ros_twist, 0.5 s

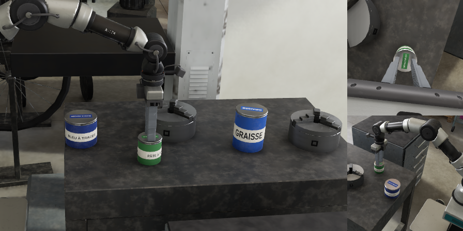R 658 4 93, 0 0 -100, 0 -100 0, 35. Camera 417 -1531 900, 18 88 -43, 98 -17 6

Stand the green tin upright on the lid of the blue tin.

twist: {linear: {x: 0.000, y: 0.000, z: 0.020}, angular: {x: 0.00, y: 0.00, z: 0.00}}
gripper: {position: 0.035}
